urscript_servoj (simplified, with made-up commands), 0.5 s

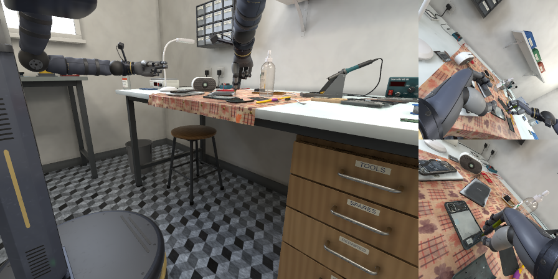R joints 60 44 -83 88 63 -29 14, 594 -138 816, 7 16 -99, 80 58 15, 14, tips 15 33 124, 24 62 126, 6 62 125, -10 40 66, -21 40 59. L joints -17 28 6 103 121 -36 -3, 470 230 905, 29 -96 0, -96 -29 0, 35, tips 15 -22 124, 24 -72 125, 6 -72 125, -10 -40 66, -22 -39 59. Torso joints 702. Base. Camera -69 -724 856, 63 72 -29, 75 -66 0
right: servoj([1.0388, 0.7729, -1.4516, 1.5417, 1.0996, -0.5141, 0.2519])
right: rq_move(218)
right: set_thumb([0.015, 0.033, 0.124])
right: set_index([0.024, 0.062, 0.126])
right: set_middle([0.006, 0.062, 0.125])
right: set_ring([-0.010, 0.040, 0.066])
right: set_little([-0.021, 0.040, 0.059])
left: servoj([-0.2904, 0.4814, 0.1122, 1.8033, 2.1124, -0.6226, -0.0598])
left: rq_move(162)
left: set_thumb([0.015, -0.022, 0.124])
left: set_index([0.024, -0.072, 0.125])
left: set_middle([0.006, -0.072, 0.125])
left: set_ring([-0.010, -0.040, 0.066])
left: set_little([-0.022, -0.039, 0.059])
set_torso([0.702])
set_base([0.000, 0.000, 0.0000])

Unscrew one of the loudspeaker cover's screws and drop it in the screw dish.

right: servoj([0.7747, 0.6339, -1.1853, 1.6933, 0.2596, -1.0665, 1.2151])
right: set_little([-0.021, 0.039, 0.060])
left: servoj([-0.2840, 0.4834, 0.1080, 1.7975, 2.1105, -0.6209, -0.0567])
left: rq_move(163)
left: set_thumb([0.016, -0.022, 0.124])
left: set_index([0.024, -0.071, 0.125])
left: set_little([-0.021, -0.039, 0.059])
set_base([0.000, 0.000, 0.0002])
